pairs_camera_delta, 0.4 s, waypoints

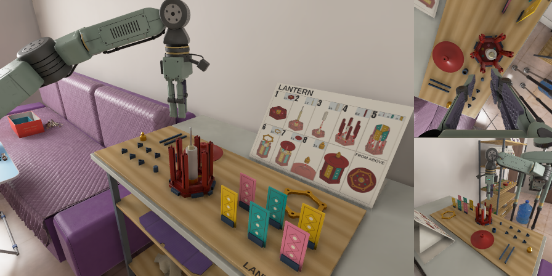R -76 -84 717, 1 91 43, -29 41 -86, 32. Base. Camera 480, 0 -90 -43

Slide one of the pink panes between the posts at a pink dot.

position x=+3 y=+2 z=+2 rotation rx=-0.2 ry=-0.1 rz=+0.2 | base forward=+72 left=-41 turn_left=-7.7
